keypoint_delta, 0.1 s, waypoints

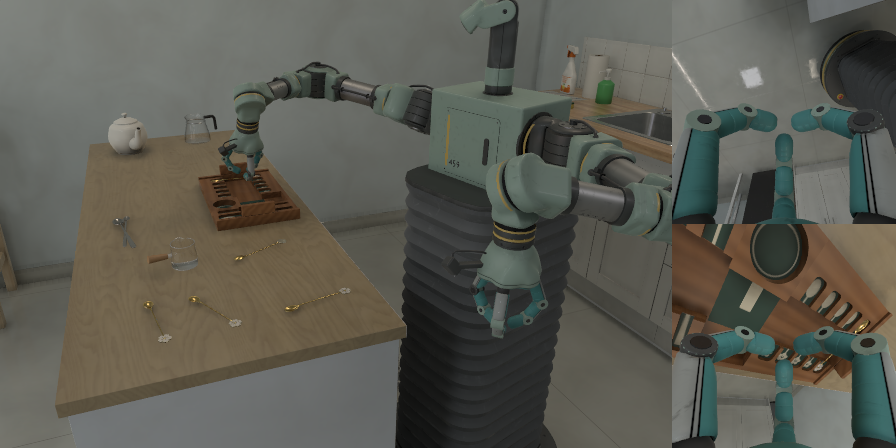R -270 533 1547, -17 95 26, -39 -30 87, 21, tips 0 -19 132, 16 9 132, -16 9 133. L 253 516 747, 0 100 0, -57 0 82, 17, tips 0 16 133, 14 -8 133, -14 -8 133. Base. Camera 1598, -1 41 91, 100 1 0

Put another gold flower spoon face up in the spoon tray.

R541500398507501494503500502t500500500i500500500m500500500 L500500500497499504502500497t500500500i500500500m500500500
